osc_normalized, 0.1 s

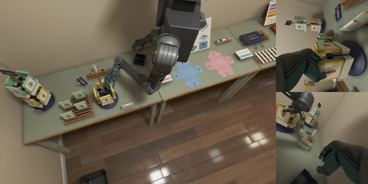R 295 -215 161, 26 7 -96, 93 25 26, 24, tips 15 27 124, 24 66 125, 6 66 126, -10 40 66. L 418 207 163, -29 71 -64, -92 -40 -3, 9, tips 15 -33 124, 23 -58 125, 6 -58 125, -10 -43 56. Base. Camera 56 804 1311, 11 -46 -88, -98 -21 -1

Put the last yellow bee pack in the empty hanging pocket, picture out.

[0.066, 0.037, -0.006, 0.041, -0.016, 0.042, 0.12, 0.000, -0.031, 0.000, 0.000, 0.031, 0.000, 0.000, 0.031, 0.000, 0.000, 0.000, 0.000, 0.000, 0.000, 0.000, 0.000, 0.000, 0.000, 1.00, -0.013, 0.044, 0.012, 0.006, -0.025, 0.006, 0.002, -0.013, 0.006, 0.000, 0.000, 0.000, 0.000, 0.000, 0.000]
